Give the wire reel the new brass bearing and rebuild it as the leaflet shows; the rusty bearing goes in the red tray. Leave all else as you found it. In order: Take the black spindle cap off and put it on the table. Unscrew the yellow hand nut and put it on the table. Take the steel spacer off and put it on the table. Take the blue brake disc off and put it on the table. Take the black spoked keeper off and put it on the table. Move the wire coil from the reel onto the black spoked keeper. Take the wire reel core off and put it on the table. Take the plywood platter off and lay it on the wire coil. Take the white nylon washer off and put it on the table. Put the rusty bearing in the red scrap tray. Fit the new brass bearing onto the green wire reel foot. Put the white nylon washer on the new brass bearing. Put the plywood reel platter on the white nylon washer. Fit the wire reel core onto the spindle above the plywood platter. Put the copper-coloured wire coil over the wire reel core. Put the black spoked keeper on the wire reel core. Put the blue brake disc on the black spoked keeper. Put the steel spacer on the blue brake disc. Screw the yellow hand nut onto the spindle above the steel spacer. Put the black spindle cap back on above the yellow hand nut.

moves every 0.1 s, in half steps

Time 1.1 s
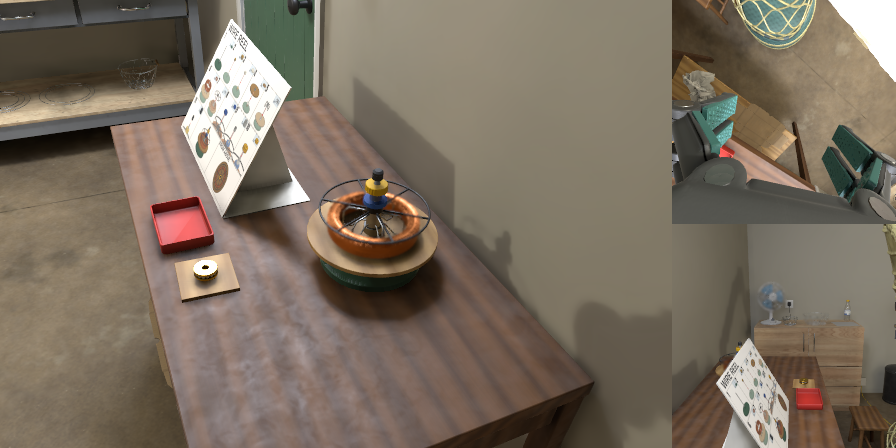C537 R341604451500600499428500569112e374475360

R500500500500500500460
R512500500500502500460
R532498501500504500460
R563496501500508500460
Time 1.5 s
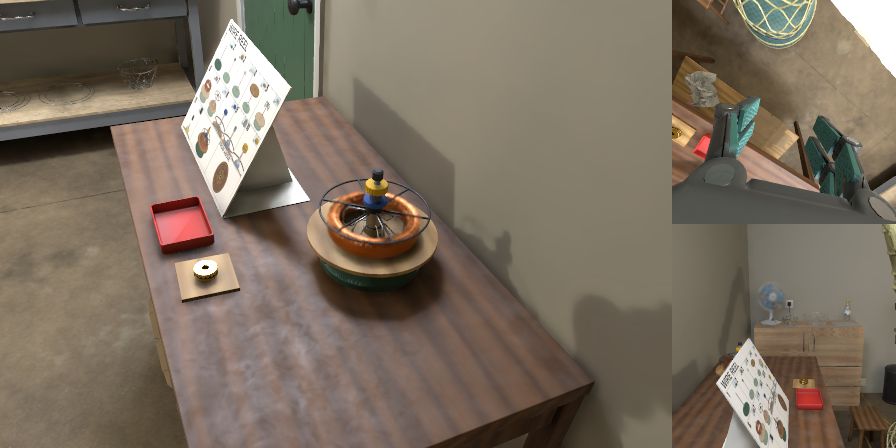C537 R346604451500600499429500571062e376475360

R589496501500512500463
R603496501500512500500e552508479
R605496501500512500500e554510480
R605498501500514500500e547508481
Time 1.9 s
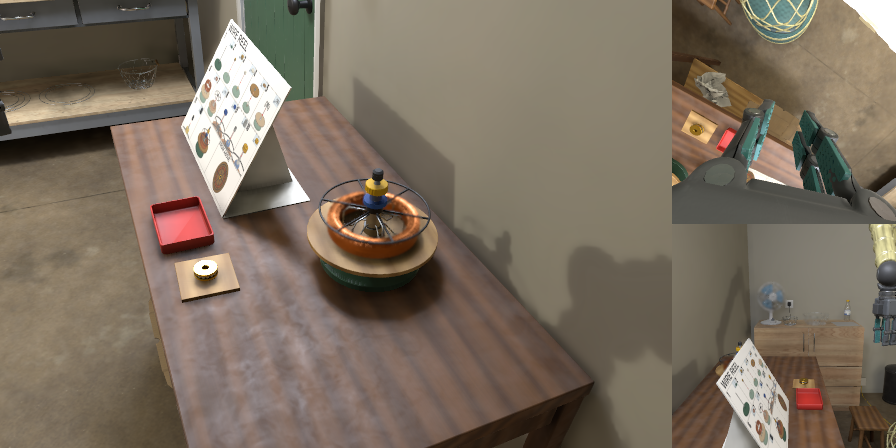C537 R369603452499600499437500577036e387477355

R605498501500514498500e543508482
R605496501500514498500
R605498501500514498500
R607498502500514498500
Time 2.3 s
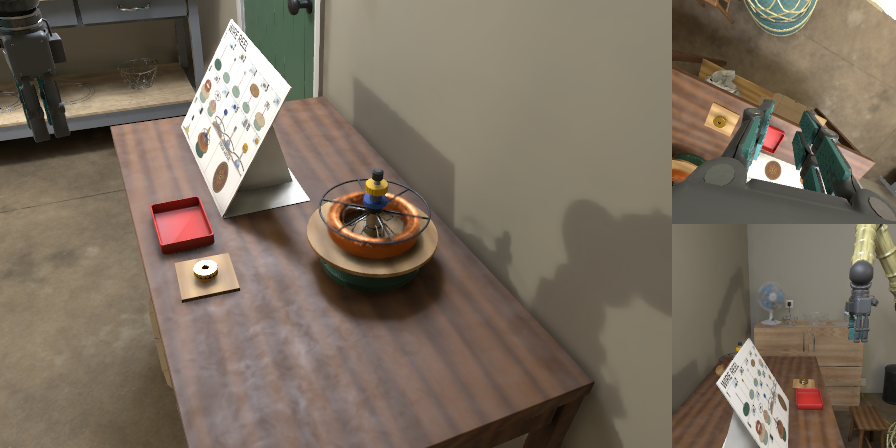C537 R392602452499600500445500584036e396479352

R605498501500514498500e542518488
R605498501500514498500
R605498501500514500500
R605498501500514500500
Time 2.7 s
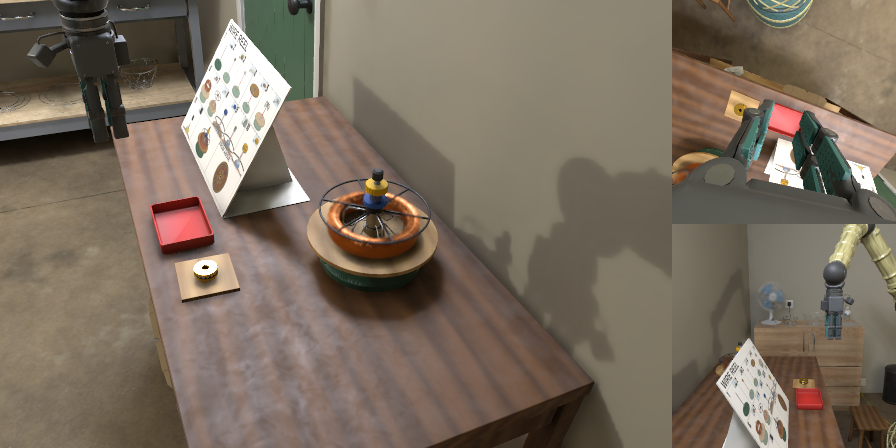C537 R416602453499600500455500589036e406484349

R605500501500514498500
R605498501500512498500e537524497
R605498501500512498500e539528498
R605500501500514498500e536528501
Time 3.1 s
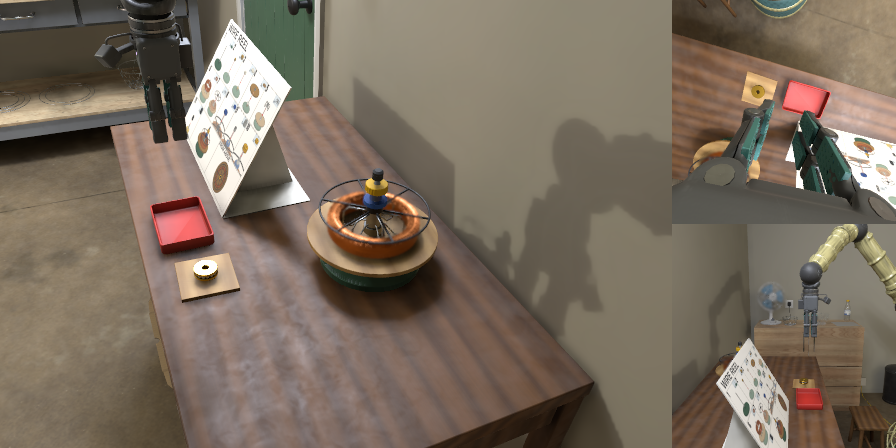C537 R439602453499600500464500593036e415489349

R605500501500514498500e536528505
R605502503500514498500e535532507
R603502503500514498500e535534509
R605502501500514498500
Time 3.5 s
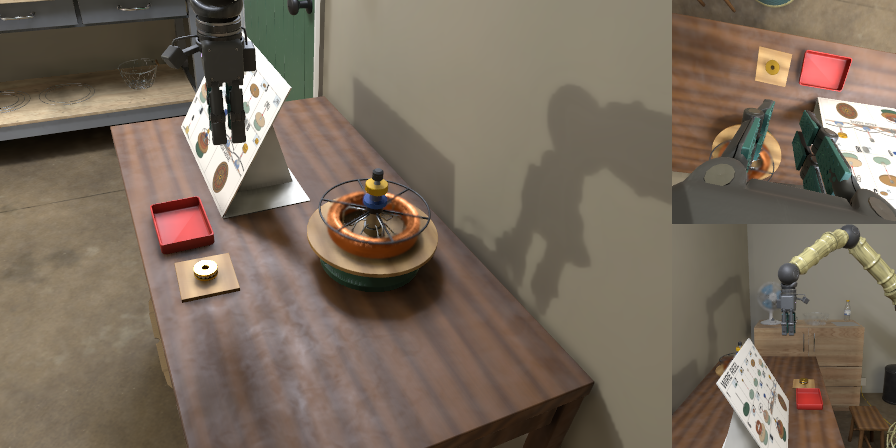C537 R463602454499600500474500597036e423497350

R603502501500514498500
R603504501500514498500
R605504503500512498500
R605506501500512498500e538554520
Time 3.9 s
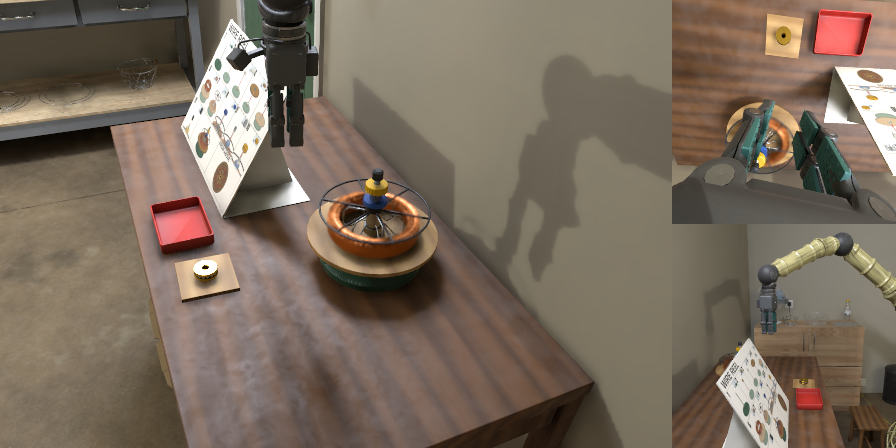C537 R486603455499600500484500599036e431506354

R605508501500514498500
R605510501500514498500
R603512503500514498500
R598518504500514498500
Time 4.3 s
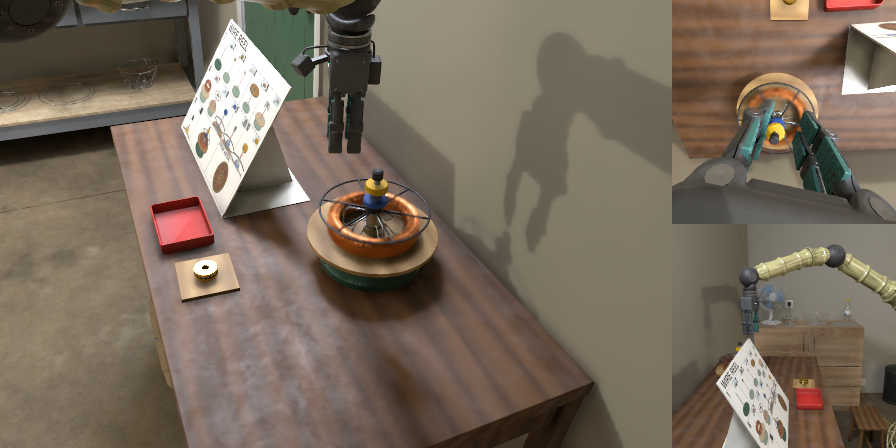C537 R510605455499600500495500600036e438521360

R592524504500512498500
R571528500500508498500
R536530501500504498500
R512520502500502498500
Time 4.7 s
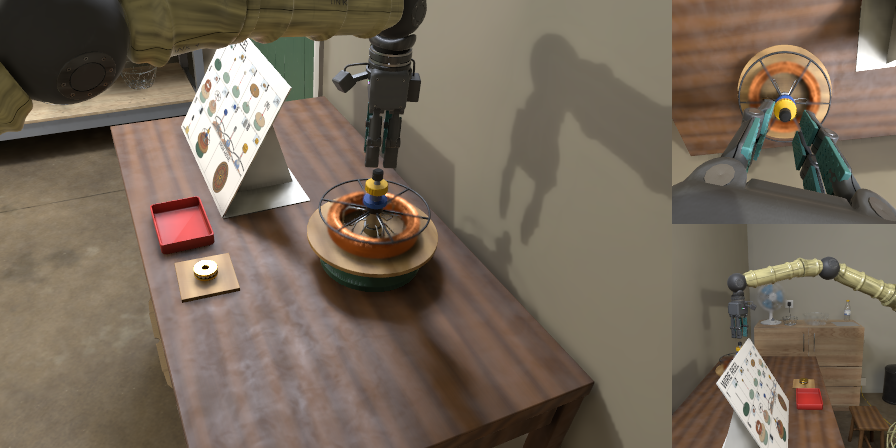C537 R523612455499600499501501600036e443536367

R500506502
hold
hold
hold
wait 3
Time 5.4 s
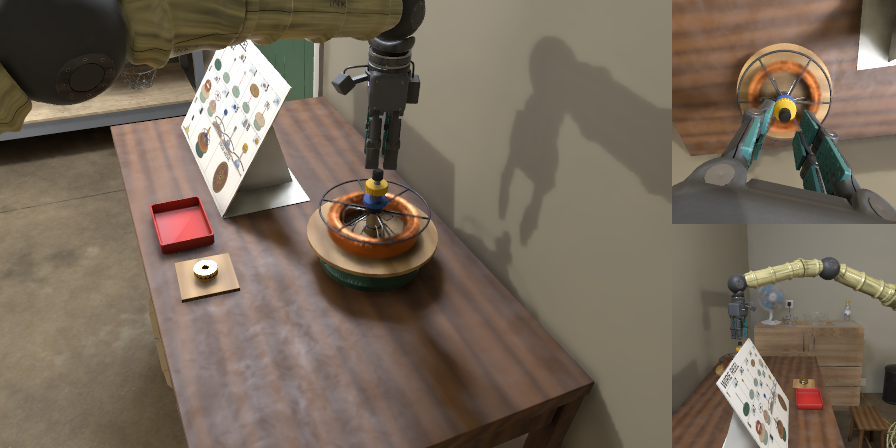C537 R523612455500600500501500600036e443536367

R498498502
hold
hold
R498500500
R498510500
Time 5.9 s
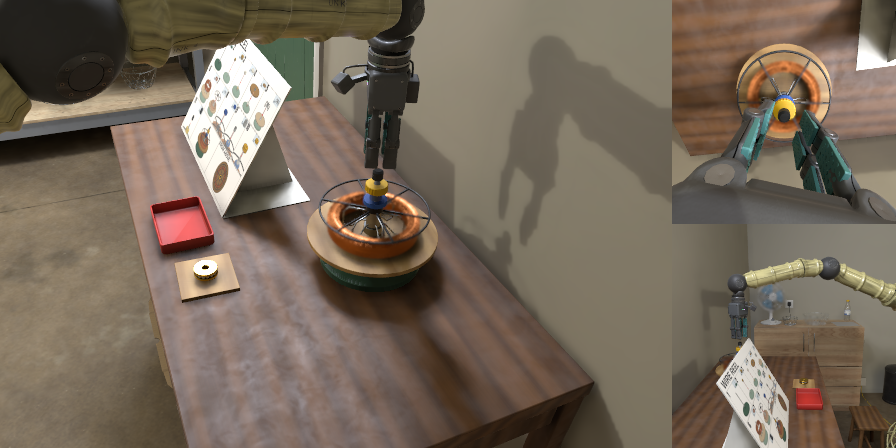C537 R522612455500600500501500600036e443536367

R498522502
R498530502
R498532502
R498524502
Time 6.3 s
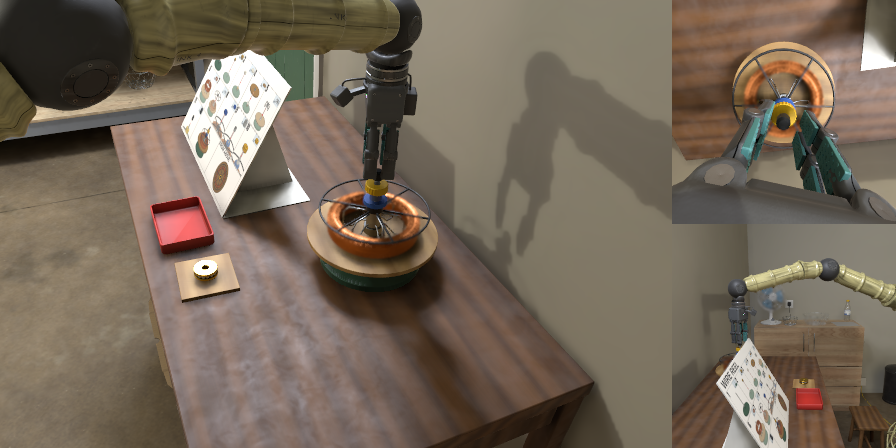C537 R522618456500600499501501600036e444538367

R498514502
R498506500
hold
R500498500
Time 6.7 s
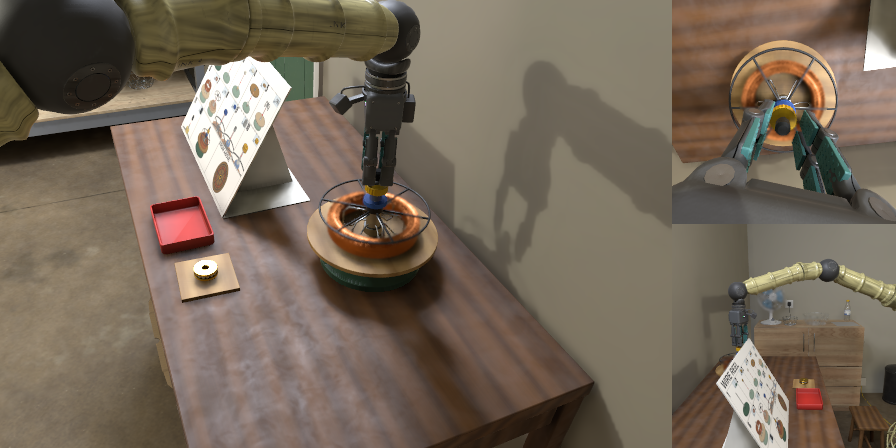C537 R522620456500600500501500600036e444539367

R500498500500500500471e505504495
hold
hold
hold
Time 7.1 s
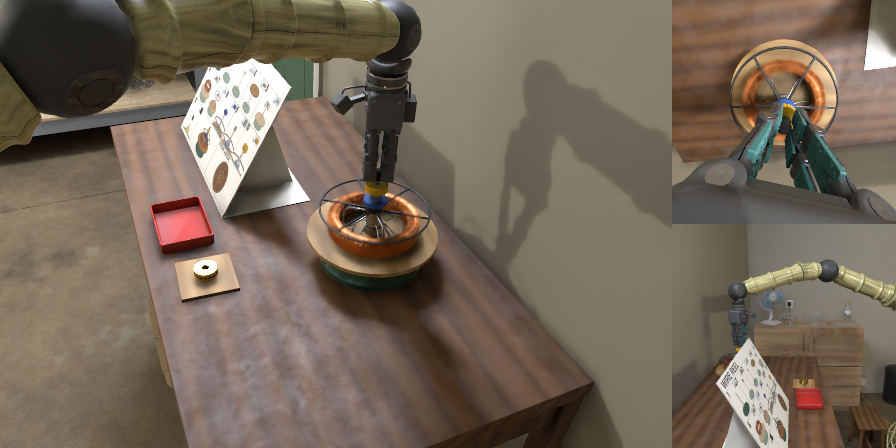C537 R522620455500600500501500600015e444539367

hold
hold
R498486502
R496472501
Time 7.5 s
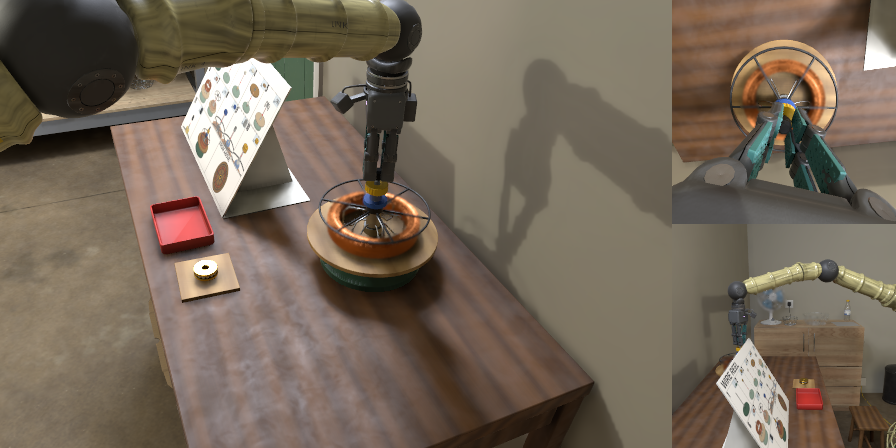C537 R522619456500600499501501600015e444539367

R494456501502502500500
R490458499502506500500
R479474491500518500500
R466494485498530500500
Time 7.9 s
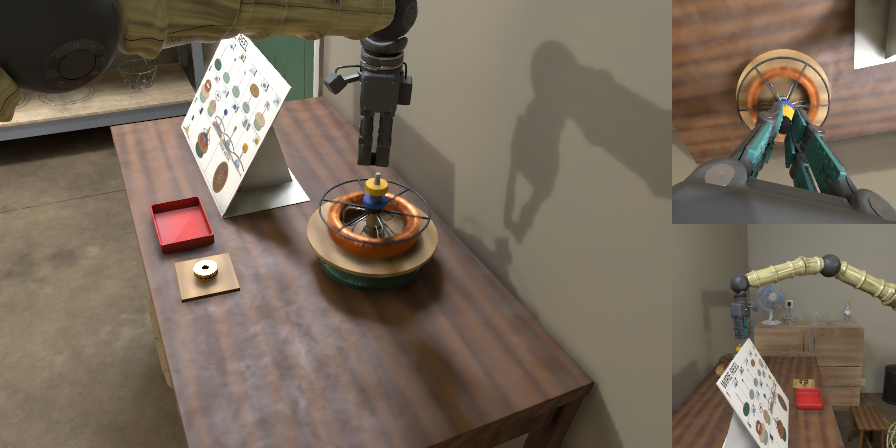C537 R519612454500600500511500599015e443533365

R458502484500534500500
R454510483500536500500
R454518481500536502500
R456522483500536502500e484464484
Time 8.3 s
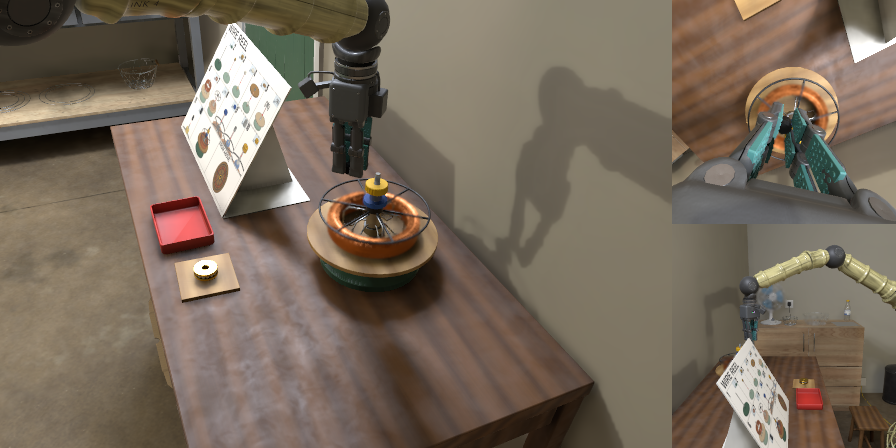C537 R509615450500600500538500593015e439522361

R456526483500536500500e484466487
R456528481500536500500
R454530483500536502500
R454532485500536502500
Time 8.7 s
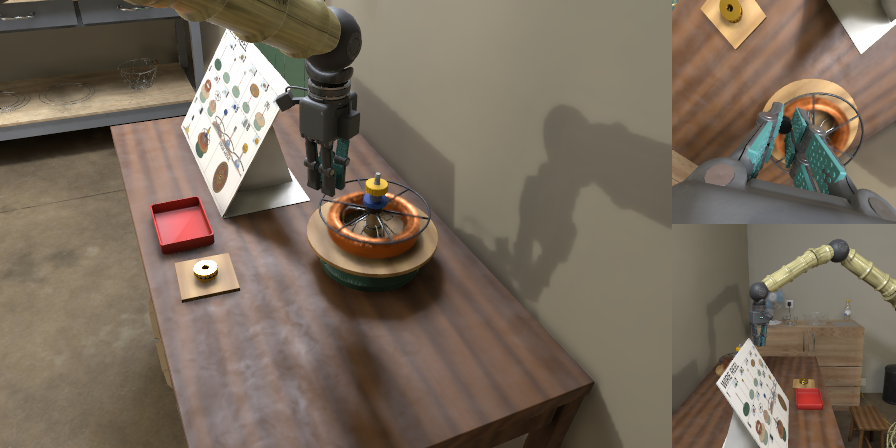C537 R499622446500600500562500578014e434514359

R454540483500536500500
R456542481500538500500
R456546483500536500500
R456552483500536500500e482490513
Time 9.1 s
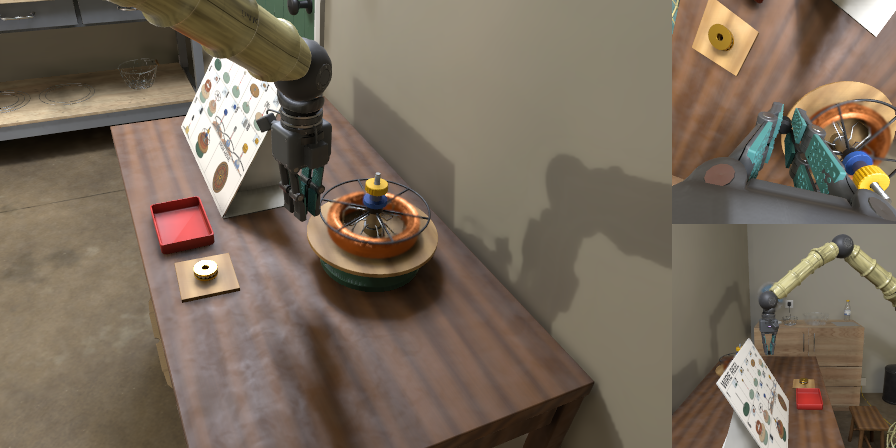C537 R489632442500600500582500558014e429510361

R456562483500536500500
R456570481500536502500
R458582484500532502500
R466592487500528500500
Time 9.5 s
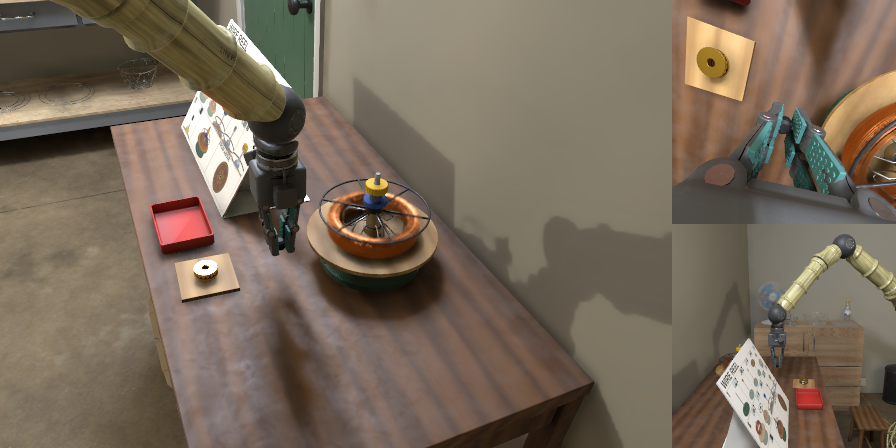C537 R480649439500600500594500535014e425510367

R477590493500518500500e505536533
R488578496500510500500e513538524
R494552497e510528516
R498528500500500498521e507516507
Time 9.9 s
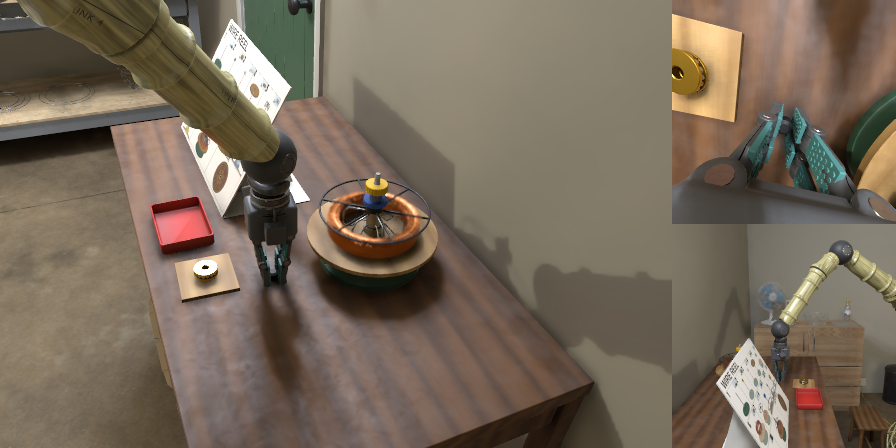C537 R478664438500600500596500528014e427518373

R498510500e504506503
Re500500500
hold
hold
hold
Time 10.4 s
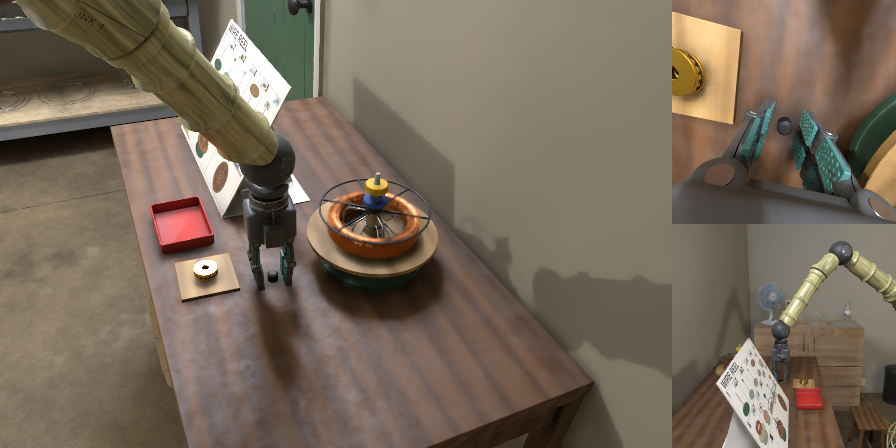C537 R478665437500600500596500528036e427519373

R500480500
R500458500
R502430502500502500500
R508412503
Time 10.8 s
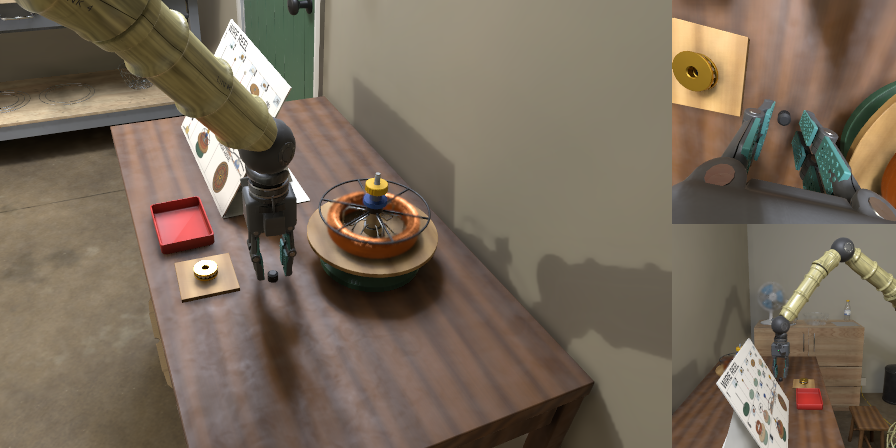C537 R478656438500600500596500527036e425514371

R517402507500504500500
R527404510500506502516e490468474
R536410515500508502500e497480479
R544416519500510500500e498490490
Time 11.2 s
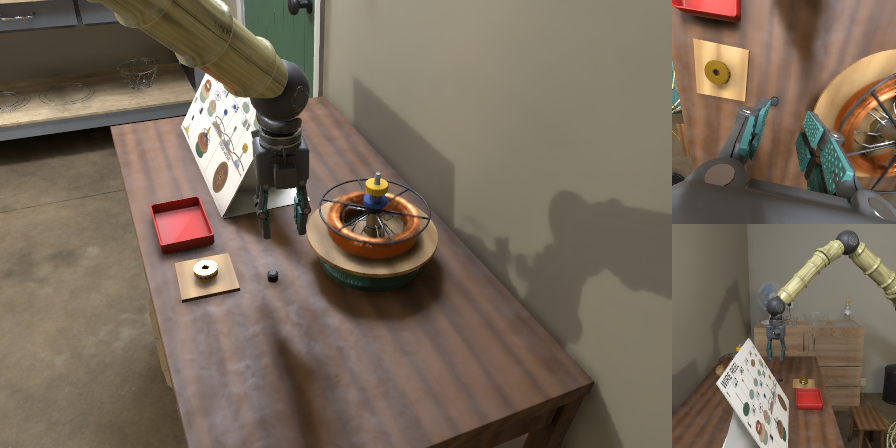C537 R484635440500600500597500523052e422506366

R553420524500512500500e502500498
R561426527500514500500e509514505
R569438528500516500500e516526513
R577448529500518500500e521540519
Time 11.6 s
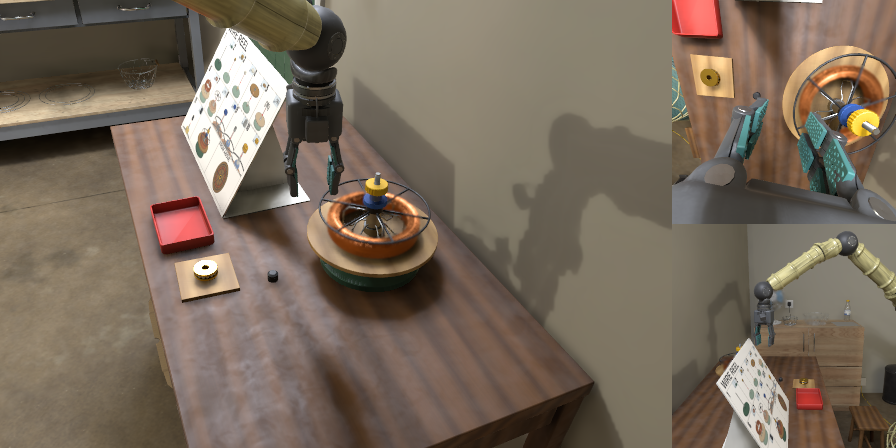C537 R497618446500600500599500513052e423508366

R582458532500518500500e528556526
R586468533500518498500e536570532
R584488533500518498500e539586536
R574508531500518500500e539596536
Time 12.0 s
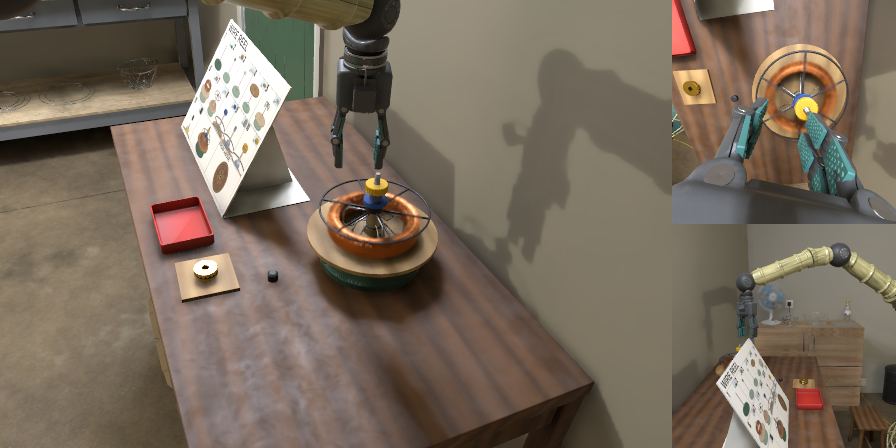C537 R515611453499600500600501499052e431523373

R547524521500512498500e527570524
R521528507
R504516501500502498500
hold
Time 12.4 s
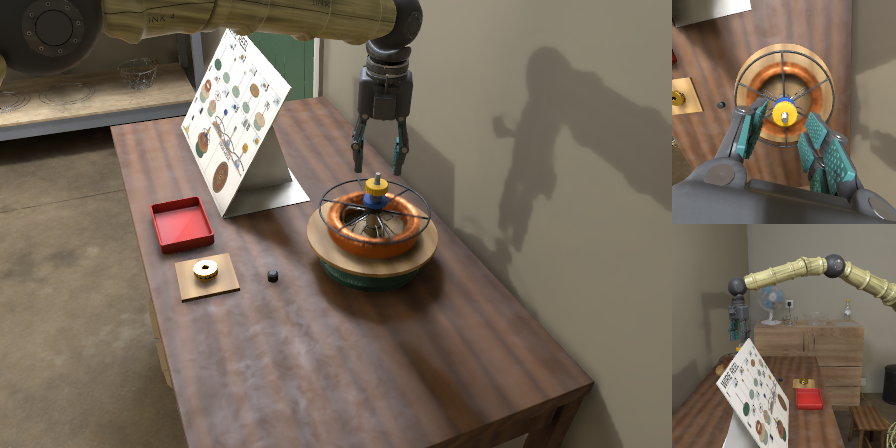C537 R522615456500600500600500493052e435534377

hold
hold
hold
hold
hold
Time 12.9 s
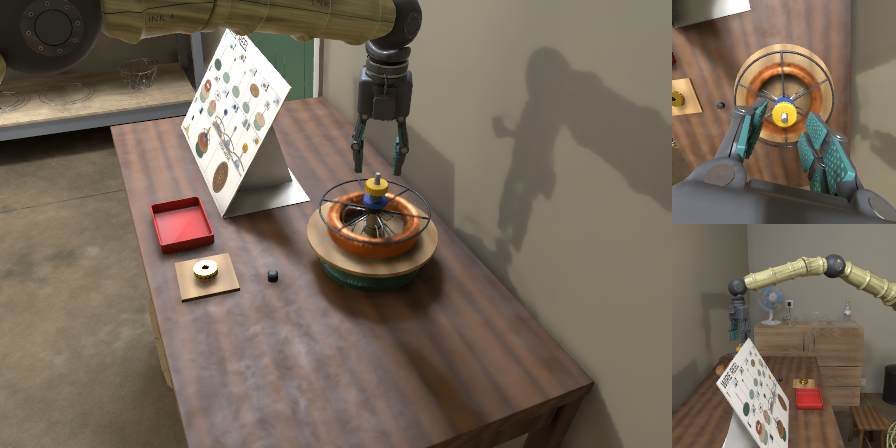C537 R522615456500600500600500493052e435534377

hold
hold
R500512498
R500526498
R502538498
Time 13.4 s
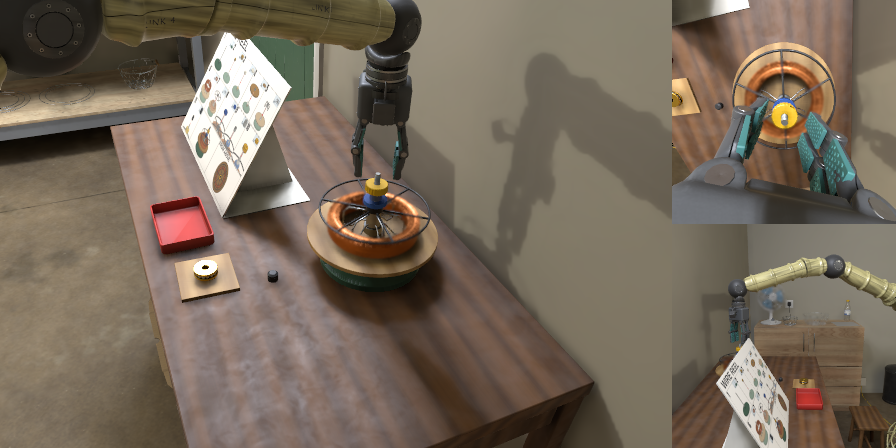C537 R522618456500600500600500493052e435535377

R502542498
R500534500
R500520500
R498506500
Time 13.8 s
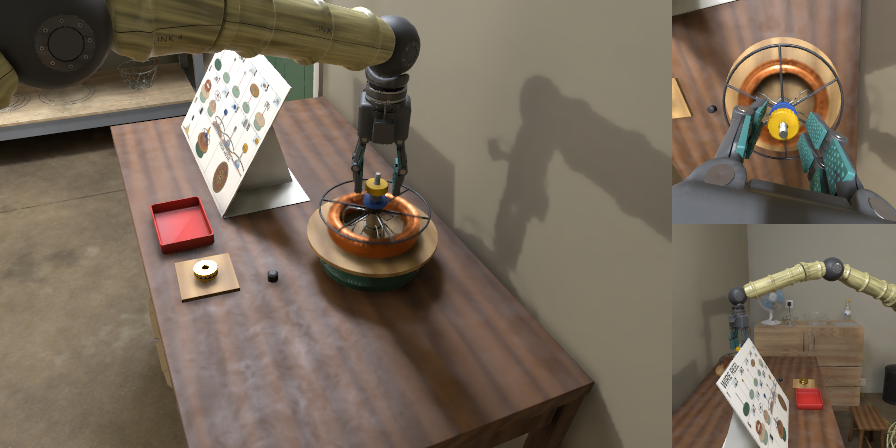C537 R523626455500600500600500493052e436538378

R498500500
hold
R500500500500500500474
hold
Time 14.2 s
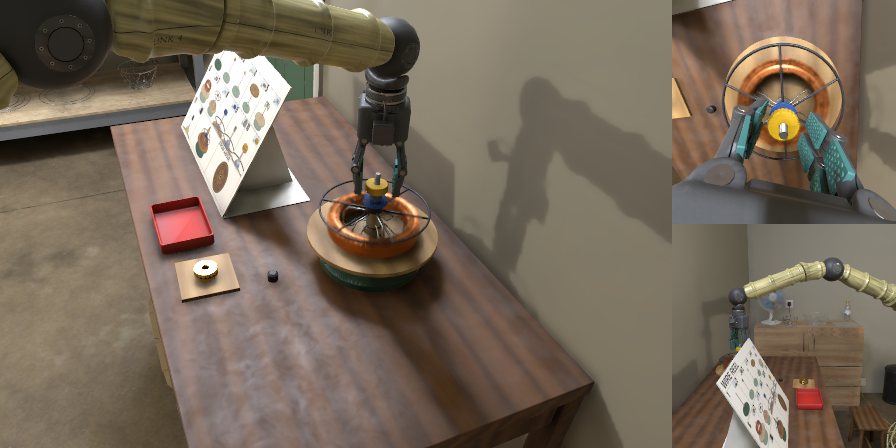C537 R523626455500600500600500493048e436538378

hold
hold
R500498500
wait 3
R500498500500472500500
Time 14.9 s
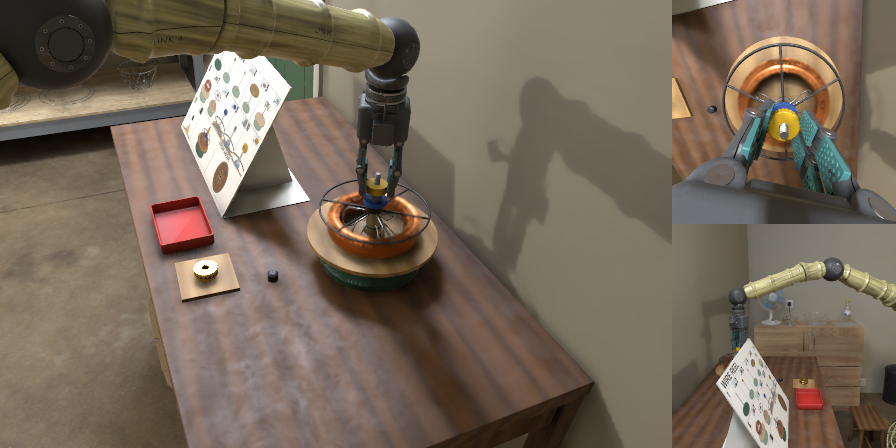C537 R522626455500600500600500493035e436538378

R500498500500440500500
R500498500500416498500
R500498500500402498500
R500498500500398500500
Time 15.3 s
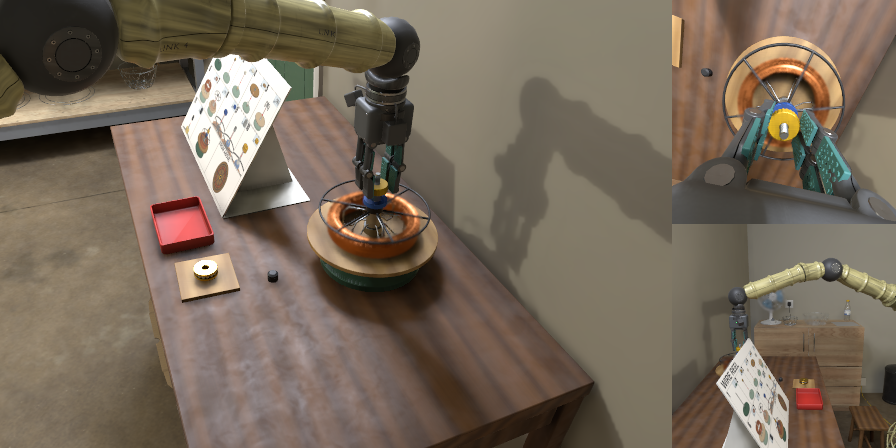C537 R522626455500600500587500549035e438538375

R500498500500398500500e520506477
R500498500500398498500
R500498500500398498500
R500498500500398500500
